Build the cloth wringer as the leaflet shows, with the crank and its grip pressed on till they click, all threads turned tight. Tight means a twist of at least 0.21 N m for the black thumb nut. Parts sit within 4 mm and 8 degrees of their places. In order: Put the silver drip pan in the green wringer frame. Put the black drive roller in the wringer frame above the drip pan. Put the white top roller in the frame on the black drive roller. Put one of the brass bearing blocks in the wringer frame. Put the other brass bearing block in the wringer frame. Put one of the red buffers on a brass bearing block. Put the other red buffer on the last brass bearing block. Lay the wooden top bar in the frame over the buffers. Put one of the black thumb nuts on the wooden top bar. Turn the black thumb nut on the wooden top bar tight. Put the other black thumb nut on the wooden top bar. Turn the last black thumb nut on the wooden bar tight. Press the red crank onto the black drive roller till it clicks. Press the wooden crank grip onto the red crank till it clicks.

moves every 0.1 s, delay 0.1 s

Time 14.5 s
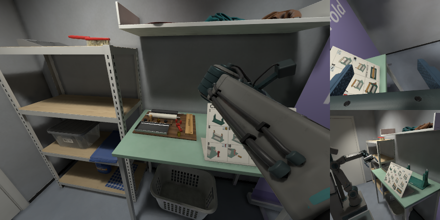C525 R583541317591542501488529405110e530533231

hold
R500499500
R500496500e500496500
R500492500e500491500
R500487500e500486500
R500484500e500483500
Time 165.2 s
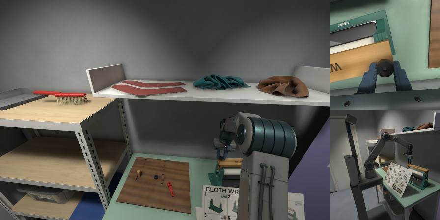C525 R585646385501600500408501539027e560549311

R499501499500561499500e489501505
R499501499500560499500
R499501499500560500500
R498501500500561500500
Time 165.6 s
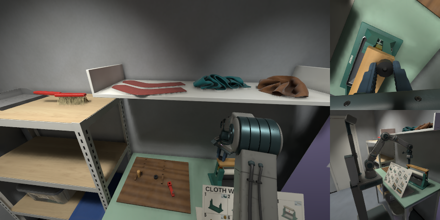C525 R586646385500600500472500596027e555549313

R498501500500561500500
R498501500500560500500
R498501500500557500500
R498501500500550499510
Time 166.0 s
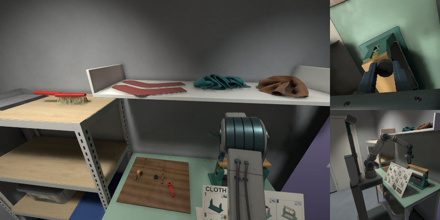C525 R586646385500600500556500583026e549550315

R498501500500530499500
R499501500500511500500
R501500500
R501500500500496500500
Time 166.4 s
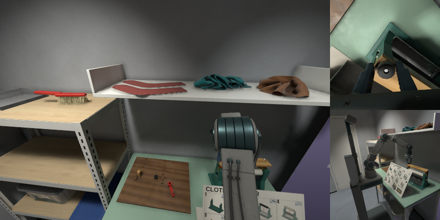C525 R585646385500600500577500564036e547551316

R500500501500479500500
R500500500500459500500
R501499500500447501500
R500500500500441501500
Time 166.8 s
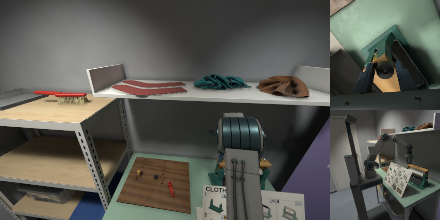C525 R585646385500600500535500593036e550550315

R500500500500440500500
R500500500499440500500
R500500500499439501500
R500500500500439501500
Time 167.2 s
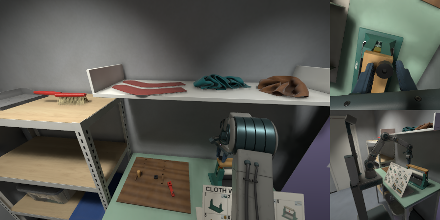C525 R585646385500600499449501586036e556549313

R500500500500440501500
R500499500500440500500
R500500500500439500500
R500500500500439500500
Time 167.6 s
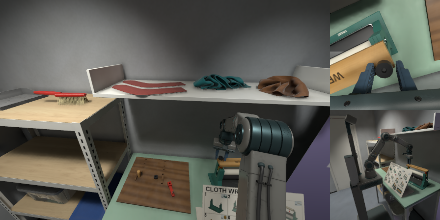C525 R585646385501600500401501514036e562549310

R500500499500440501500
R500500500499440501500
R500500500500439500500
R500500500500439500500
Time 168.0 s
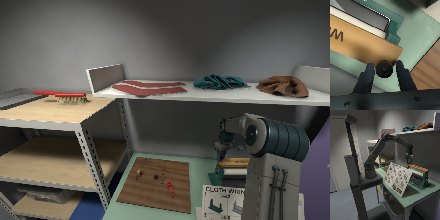C525 R585646385501600500427501432036e568549308

R500500499500440500500
R501500500500440501500
R501500500500439501500
R501500499500439500500
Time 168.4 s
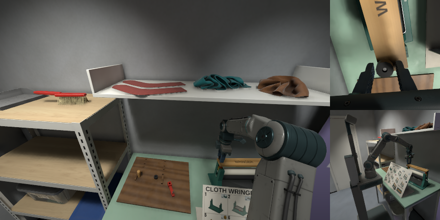C525 R585646385501600500508500400036e575551306

R500500499500440500500
R500500500500440501500
R501500500500443501500e521508495
R501499500500450500487
